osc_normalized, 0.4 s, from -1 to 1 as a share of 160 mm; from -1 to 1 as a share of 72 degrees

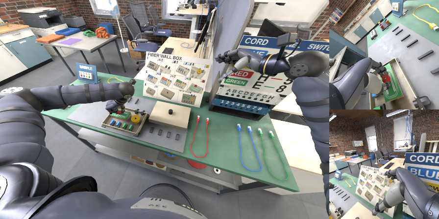R 587 -115 333, 12 75 -65, 95 11 30, 96, tips 15 -12 123, 21 106 124, 4 106 125, -13 107 122, -28 104 102. L 477 367 57, 0 0 -100, -1 -100 0, 18, tips 16 -30 124, 24 -64 125, 6 -63 125, -10 -40 61, -21 -40 55. Base. Camera 126 16 562, 64 14 -76, 21 -98 0

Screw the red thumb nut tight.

[0.000, 0.000, 0.000, 0.000, 0.000, 0.000, -1.00, 0.000, 0.000, 0.000, 0.000, 0.000, 0.000, 0.000, 0.000, 0.000, 0.000, 0.000, 0.000, 0.000, 0.000, 0.000, 0.004, -0.002, -0.003, -0.002, 0.000, -0.643, 0.93, 0.000, 0.000, 0.000, -0.001, 0.006, -0.002, 0.000, 0.000, 0.000, 0.001, -0.006, -0.023, -0.003, -0.001, -0.014, 0.000, 0.000, 0.001]
